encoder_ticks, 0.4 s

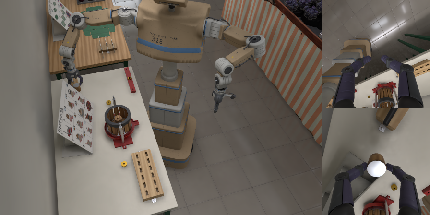R joints 77 77 -119 75 -48 7 -59, 257 -611 124, 0 0 -100, -87 50 0, 39, tips 0 -27 145, 0 28 146. L joints 114 48 -119 106 -75 12 -34, 377 350 312, 0 0 -100, 100 1 0, 24, tips 0 20 146, 0 -20 147. Torso joints 657. Base. Camera 1438 280 1537, -62 -15 -77, -24 97 1
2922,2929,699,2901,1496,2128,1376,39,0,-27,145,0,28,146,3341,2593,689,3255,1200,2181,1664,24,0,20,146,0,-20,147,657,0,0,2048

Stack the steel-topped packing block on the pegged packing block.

3070,3009,796,3140,1256,2024,1490,24,0,-6,138,0,-4,133,3340,2592,688,3253,1200,2181,1663,24,0,20,146,0,-20,147,657,0,0,2048
